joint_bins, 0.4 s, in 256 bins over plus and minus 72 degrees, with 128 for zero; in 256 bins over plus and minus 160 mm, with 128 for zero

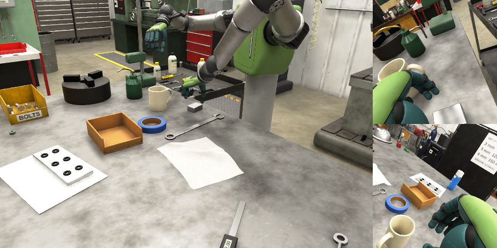R joints 71 63 -60 124 85 -49 20, 477 -119 1136, 8 37 -93, 70 64 32, 25, tips 15 27 124, 21 66 125, 4 67 126, -13 67 121, -28 70 110. L joints -57 144 27 131 -15 -11 128, 377 72 962, -11 -22 -97, -60 80 -11, 62, tips 15 -9 124, 24 -85 125, 6 -85 125, -9 -40 66, -21 -39 60. Camera 799 1168 1398, -30 -85 -43, -94 33 1

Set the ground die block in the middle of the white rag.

128 128 128 128 128 128 128 65 128 128 128 128 128 128 128 128 128 128 128 128 128 128 128 127 131 129 126 114 134 134 165 128 128 128 128 128 128 128 128 128 128 128 128 128 128 128
